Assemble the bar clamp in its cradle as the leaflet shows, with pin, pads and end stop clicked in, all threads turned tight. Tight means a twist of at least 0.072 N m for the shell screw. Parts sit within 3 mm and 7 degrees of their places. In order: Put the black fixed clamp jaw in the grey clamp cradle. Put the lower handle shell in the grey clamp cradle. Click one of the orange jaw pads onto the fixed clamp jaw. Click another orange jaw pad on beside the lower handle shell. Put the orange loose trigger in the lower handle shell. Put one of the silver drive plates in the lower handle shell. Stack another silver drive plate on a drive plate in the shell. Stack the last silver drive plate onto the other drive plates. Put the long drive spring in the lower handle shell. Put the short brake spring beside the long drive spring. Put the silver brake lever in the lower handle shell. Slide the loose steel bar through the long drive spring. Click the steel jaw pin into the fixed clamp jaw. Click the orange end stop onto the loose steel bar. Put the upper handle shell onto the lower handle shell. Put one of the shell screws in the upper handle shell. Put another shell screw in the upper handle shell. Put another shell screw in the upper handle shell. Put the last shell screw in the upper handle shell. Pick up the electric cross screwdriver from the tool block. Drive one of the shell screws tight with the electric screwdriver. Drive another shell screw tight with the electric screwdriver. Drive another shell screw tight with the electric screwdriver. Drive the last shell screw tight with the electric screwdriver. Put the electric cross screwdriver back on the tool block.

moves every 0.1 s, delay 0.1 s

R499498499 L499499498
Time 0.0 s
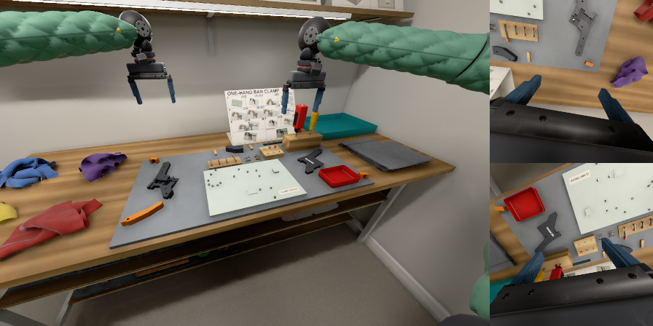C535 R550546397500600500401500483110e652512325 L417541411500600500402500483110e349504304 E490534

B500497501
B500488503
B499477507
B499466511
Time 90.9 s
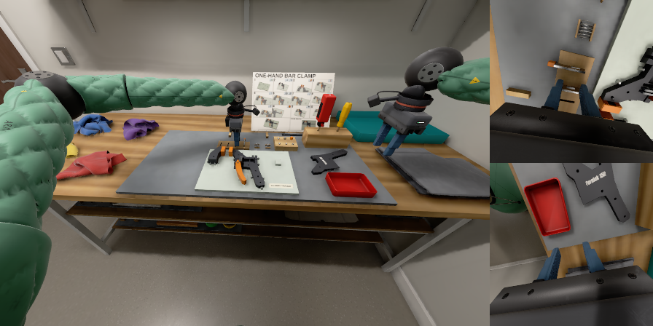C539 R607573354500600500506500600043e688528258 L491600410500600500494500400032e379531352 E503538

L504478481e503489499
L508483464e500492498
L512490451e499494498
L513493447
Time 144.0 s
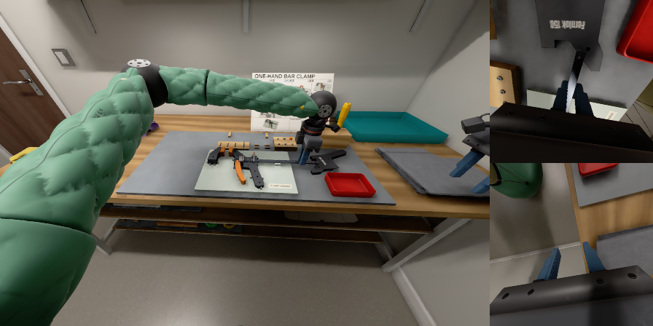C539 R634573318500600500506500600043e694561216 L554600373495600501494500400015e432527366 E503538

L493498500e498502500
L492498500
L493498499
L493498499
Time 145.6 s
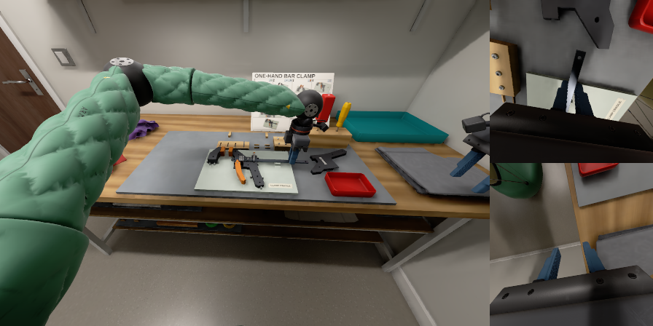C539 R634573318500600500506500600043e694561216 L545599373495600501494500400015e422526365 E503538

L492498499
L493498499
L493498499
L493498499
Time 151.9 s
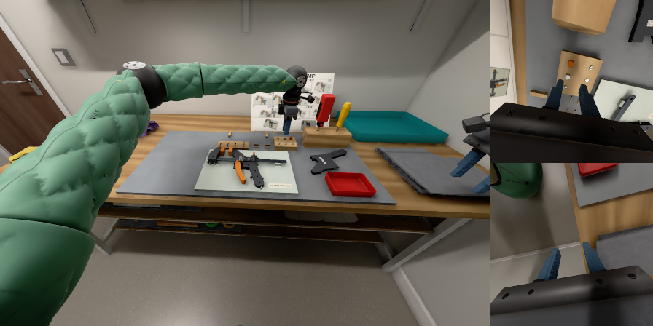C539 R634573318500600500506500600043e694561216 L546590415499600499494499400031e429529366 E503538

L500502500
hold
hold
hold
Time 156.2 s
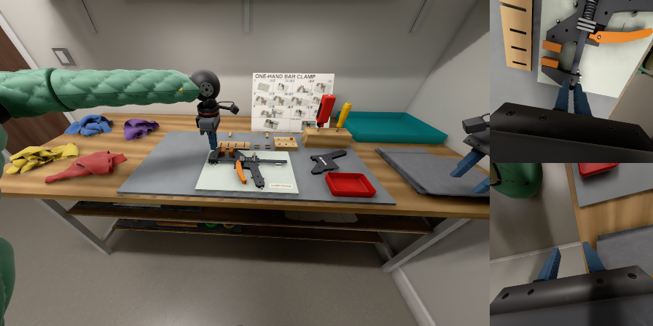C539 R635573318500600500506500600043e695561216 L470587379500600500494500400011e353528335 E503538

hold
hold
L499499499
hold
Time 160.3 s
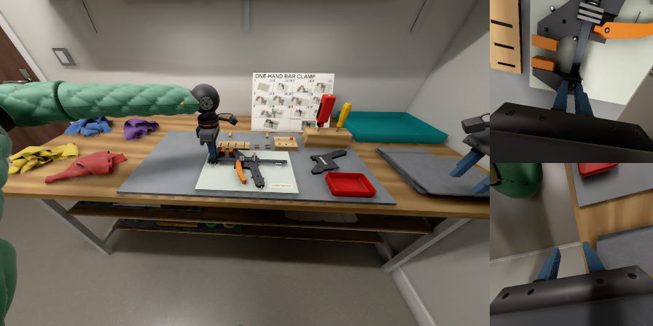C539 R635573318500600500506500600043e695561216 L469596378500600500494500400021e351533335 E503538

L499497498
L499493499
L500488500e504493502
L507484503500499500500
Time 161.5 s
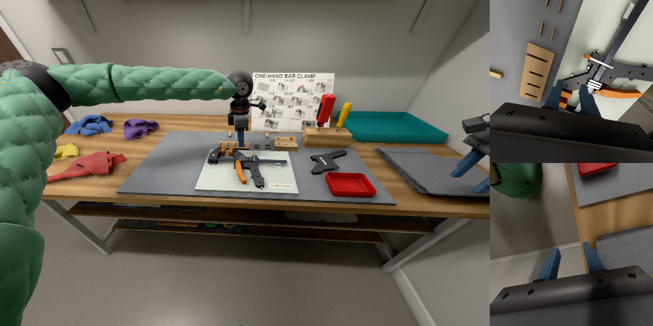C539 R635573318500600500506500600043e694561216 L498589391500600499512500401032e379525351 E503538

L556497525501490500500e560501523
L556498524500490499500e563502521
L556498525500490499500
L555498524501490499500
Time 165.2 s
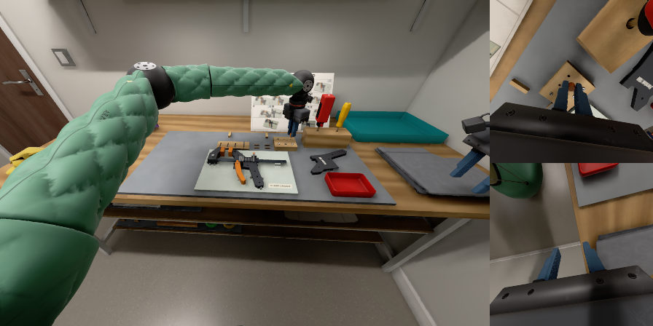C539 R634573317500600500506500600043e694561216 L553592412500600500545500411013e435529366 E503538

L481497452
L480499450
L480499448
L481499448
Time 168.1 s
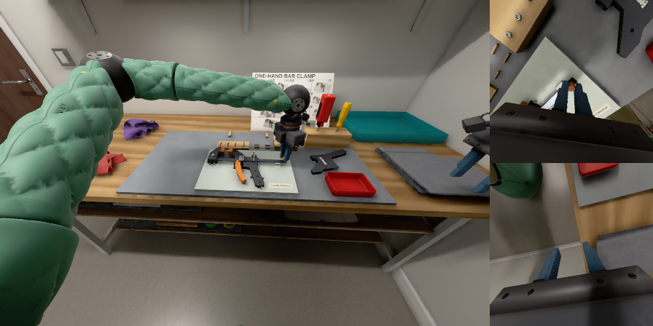C539 R634573318500600500506500600043e694561216 L538596373500600500545499411013e413523363 E503538

L499503499
L499503499
L499503499
L499503499
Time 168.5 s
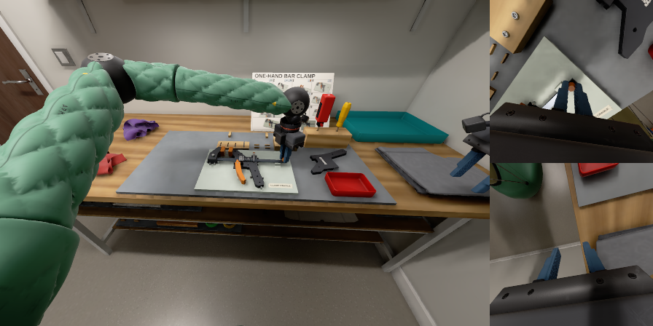C539 R634573318500600500506500600043e694561216 L538598373500600500545500411013e413523363 E503538

L499505499
L499506499500500501500
L499508499
hold
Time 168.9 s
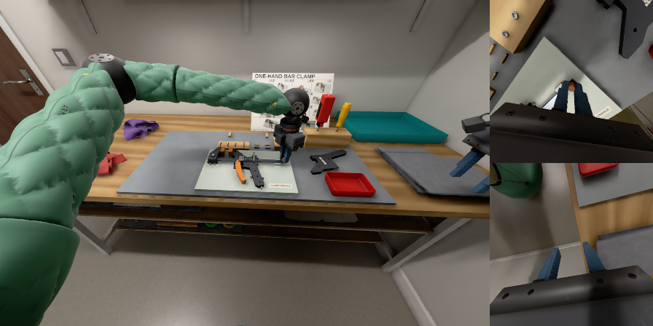C539 R634573318500600500506500600043e694561216 L538598374500600500545500411013e413524363 E503538

hold
hold
R494500505500499500540 L499503499500500500500
R489502512500499500540 L499499499500500500510
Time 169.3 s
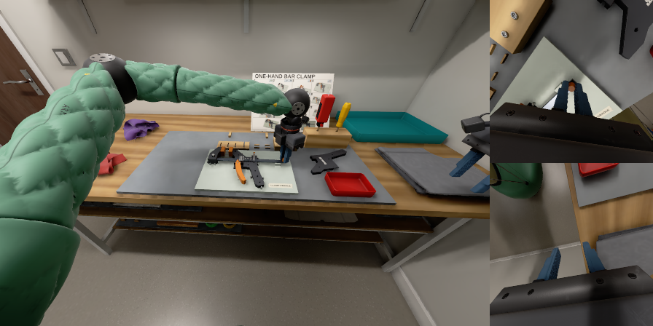C539 R634573318500600500506500600043e694561217 L538598374500600500545500411013e413524363 E503538

R480505521500498500540 L498498499500500500508
R473507528500497500540 L498497499
R467509534501496500525 L499492498
R464511538501496500500 L498485498
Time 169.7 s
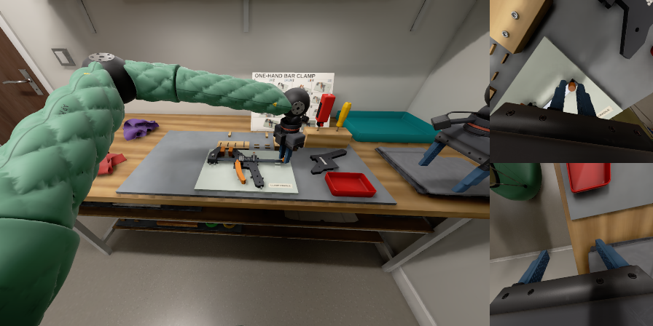C539 R625576328500600499502501600100e694553225 L538598373500600500545500411021e413523363 E503538

R464511539501496500500 L492480499
R464511539500496500500e489465556 L483479499
R462512541501496500500e487466556 L467482499
R463511540501496500500 L452487499
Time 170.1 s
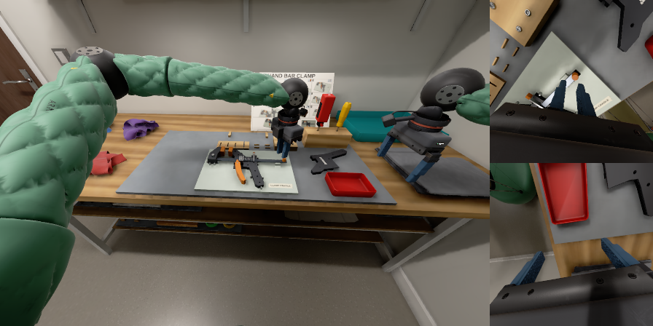C539 R611582344500600499497501600108e692539246 L533590373500600500545500411021e409520361 E503538

R462512540501496500500 L442489499
R463511541501496500500 L441489499e449501482
R465511540501496501500 L442489499e450499479
R465512540501496501500 L442489499
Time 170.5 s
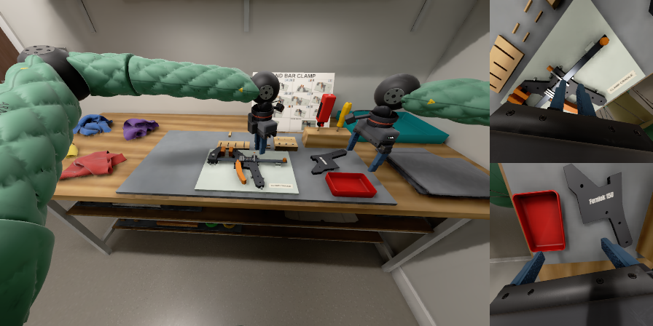C539 R597587361501600499491501600108e685529268 L511586373500600500545500411021e389519354 E503538

R467511536501497500500e474488551 L442490499
R471511532501497500500e475490545 L441490500
R481513521 L441489500
R491513510501499500500 L442489499
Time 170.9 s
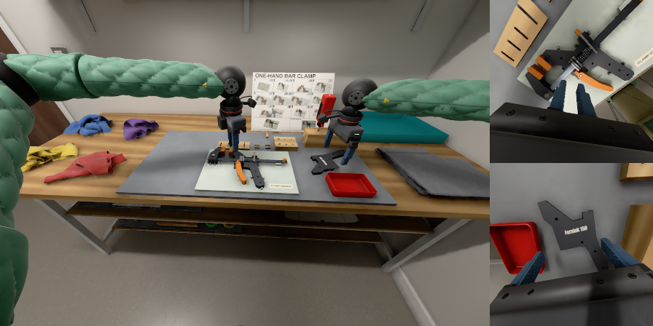C539 R584593376500600499486501599108e676523288 L487583373500600500545500411021e368520342 E503538

R498508502 L442489498e455509467
L441489499e458507465
L441490499
R499499499 L441490499
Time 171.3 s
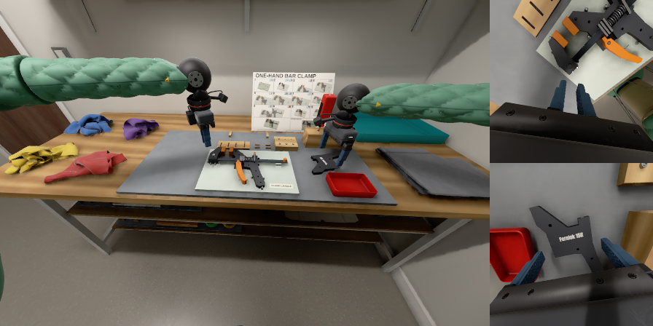C539 R583596377500600500486500599108e675524291 L463578373500600500545500411021e348522328 E503539

L442490500
L441489500e468510463
L442489500e470511463
R500498499 L441489499e473511463
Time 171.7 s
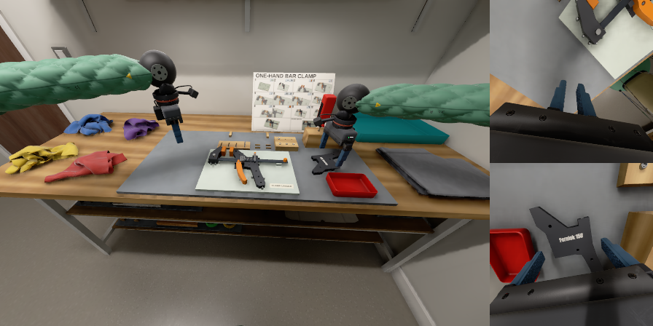C539 R583596377500600500486500599108e675524291 L439575374500600500545500411021e332527311 E503538

L443490499e476512465
L443490499
L446490499
L453492500
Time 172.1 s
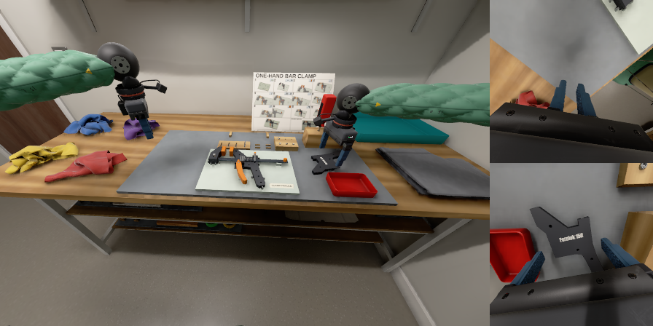C539 R583596378500600500486500599108e675524291 L415571374500600500545500411021e321532294 E503538

L467501500
L482508499
L494507499
L499502499
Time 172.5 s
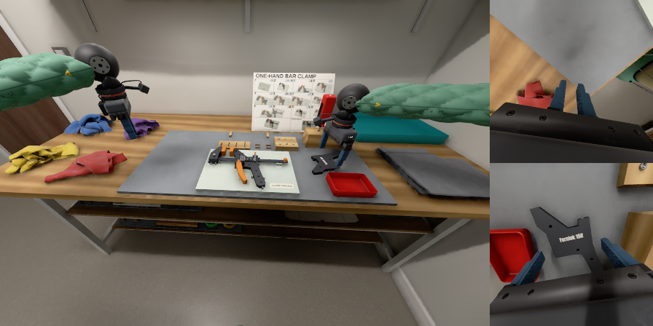C539 R584596378500600500486500599108e675524292 L403572374500600500545500411021e316537285 E503538

hold
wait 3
R502499499 L502498499
hold
hold
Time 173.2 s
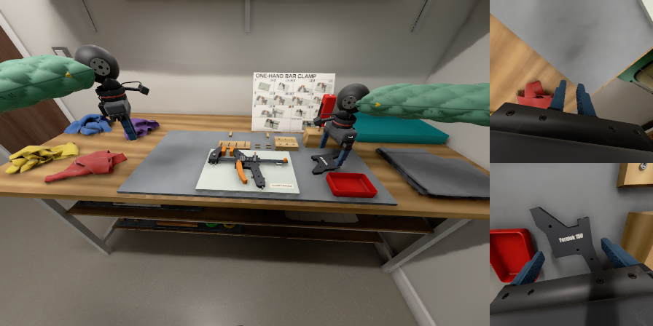C539 R584596378500600500486500599108e675524291 L403572374500600500545500411021e316537285 E503538

R501499499
hold
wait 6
R500504499
R500509499
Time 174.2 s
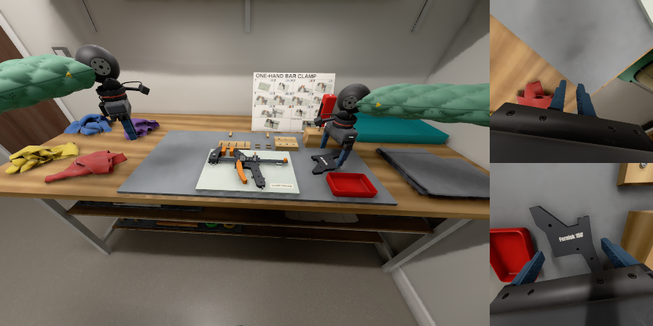C539 R584596378500600500486500599108e675524291 L403572374500600500545500411021e316537285 E503538

R500513499
R501514499e497504507
R501513499e497504507
R501510498e497503506
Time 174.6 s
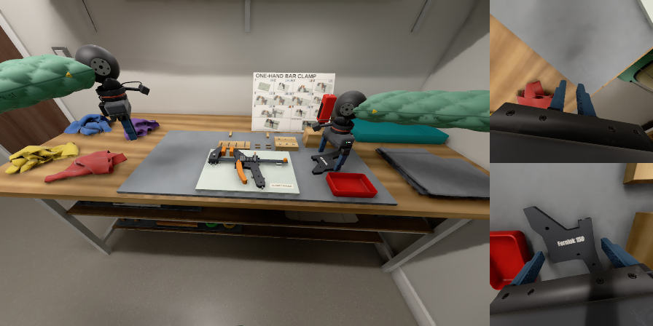C539 R584602378500600500486500599108e675526292 L403573374500600500545500411021e316537285 E503539

R500506498
R500501499500500500470
hold
hold
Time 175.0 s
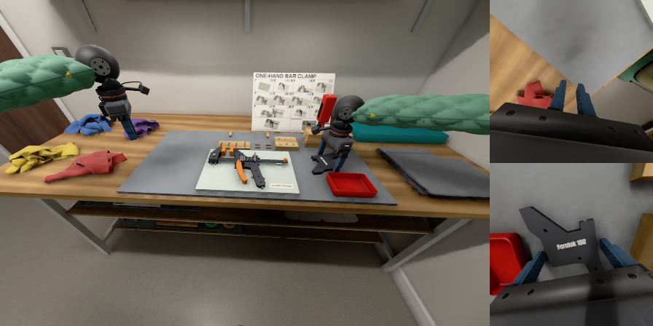C539 R584604378500600500486500599094e675526293 L403572374500600500545500411021e316537285 E503538

hold
hold
R501495499
R501490499
R500480499
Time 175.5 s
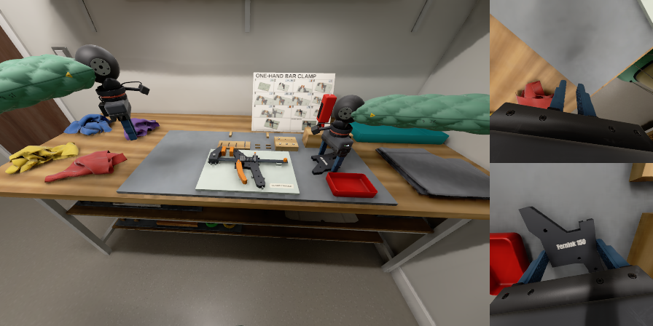C539 R584604378500600500486500599090e675526293 L403572374500600500545500411021e316537285 E503538

R496472499500502500500
R483471498500511500500
R467476497500520500500e481481522
R452485496500529500500e473477531
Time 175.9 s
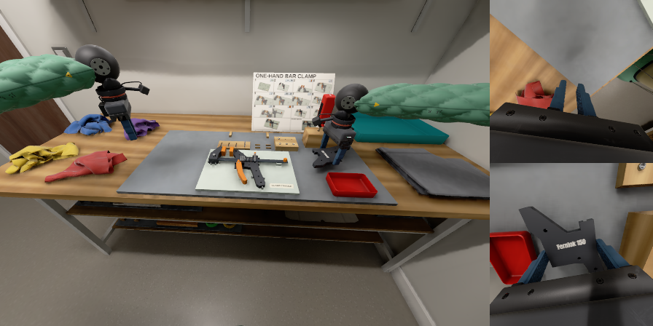C539 R581595378500600500492500600090e674523293 L403572374500600500545500411021e315537285 E503538

R444493496500534500500e467479537
R442498495500536500500e464483539
R441497495500537501500e461482539
R442497495501537501500e458482538
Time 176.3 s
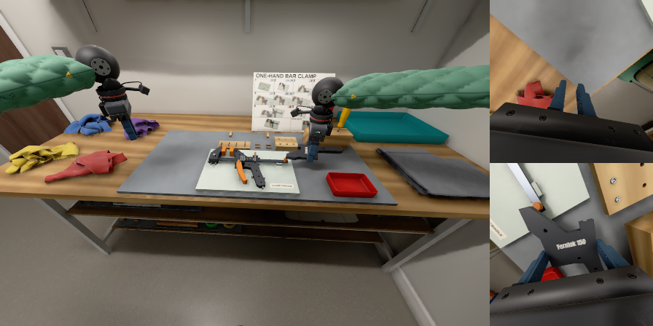C539 R560591376501600499537500593090e662514306 L403573374500600500545500411021e316537285 E503539

R441497495501537500500e455482538
R442498495500536500500e453483536
R440498495500537501500e449482535
R441498496500538501500e447482532
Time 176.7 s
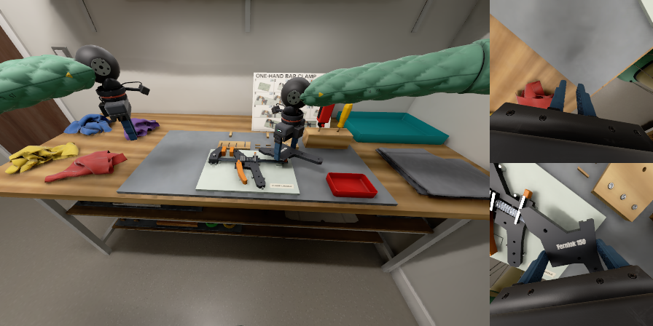C539 R535591375500600500578500562090e645506320 L404573374500600500545500411021e316537285 E503538

R443498495501537500500
R448497495501533500500
R454498496500529500500
R469504497500520501500
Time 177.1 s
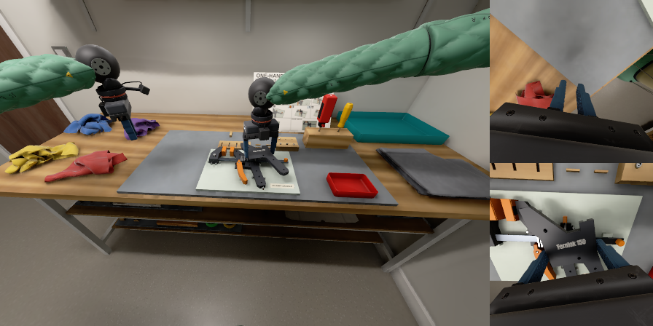C539 R512591373501600500599499515090e624497330 L404573374500600500545500411021e316537285 E503538

R484509498500511501500
R496507499
R500502499
hold
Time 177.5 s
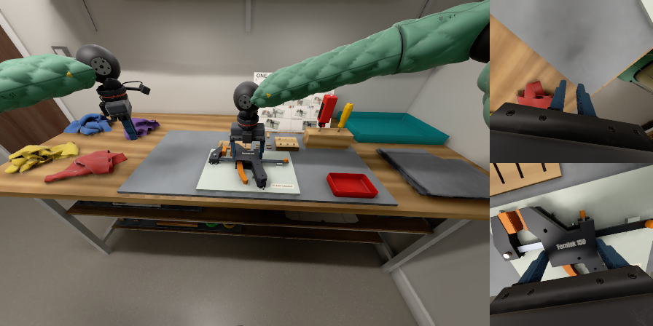C539 R503594372500600500600500495090e616496335 L404573374500600500545500411021e317537285 E503538

hold
hold
hold
R501498499500501500500
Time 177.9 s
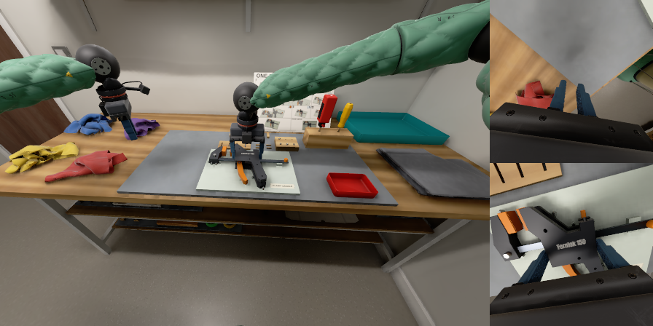C539 R502594372500600500600500495090e616496335 L404573374500600500545500411021e316537285 E503538

Re495500503
R501498499
hold
hold
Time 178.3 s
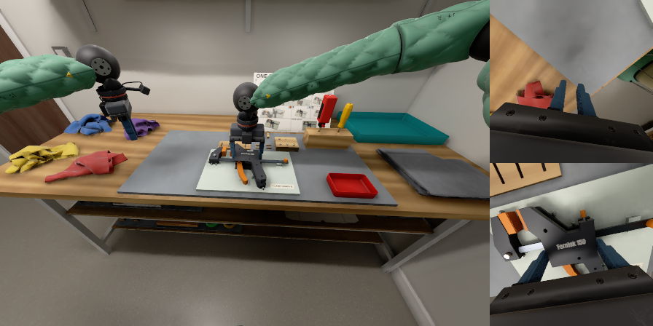C539 R502594372500600500600500494090e616495335 L404573374500600500545500411021e316537285 E503538

hold
R501500499
R501501499
R501501498
R502501498
R502501499
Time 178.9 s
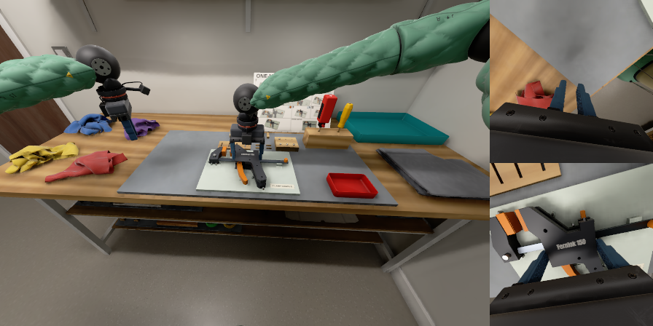C539 R502595372500600500600500494090e616496335 L404573374500600500545500411021e316537285 E503538

R501501499
R500501499
R501501499
R501502499
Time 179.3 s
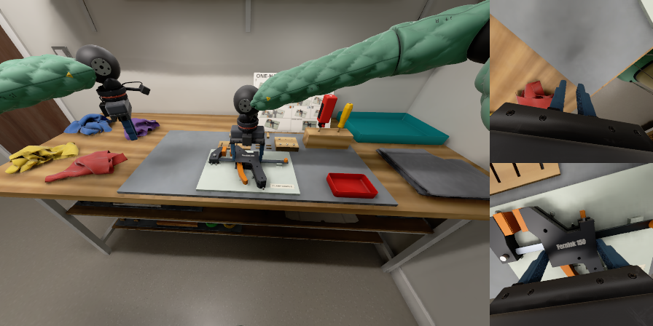C539 R503596372500600500600500494090e615496335 L404573374500600500545500411021e316537285 E503538

R501502499
R501503499
R501503499
R501503499
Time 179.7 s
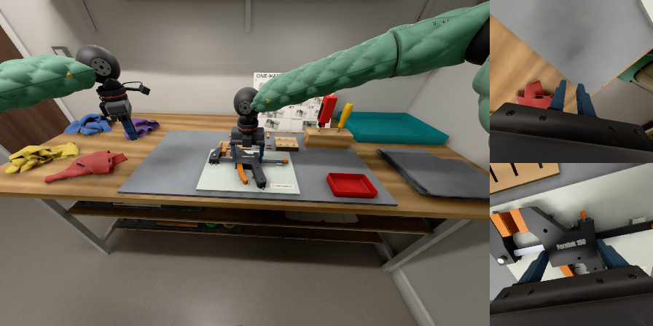C539 R503598372500600500600500494090e615497336 L404573374500600500545500411021e316537285 E503538

R501504499
hold
R501499499500500500500
R501498499500500501500
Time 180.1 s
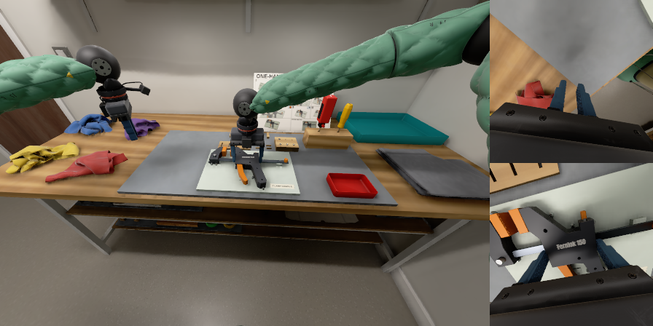C539 R503598373501600500600499494090e615497336 L404573374500600500545500411021e317537286 E503538

hold
hold
hold
hold
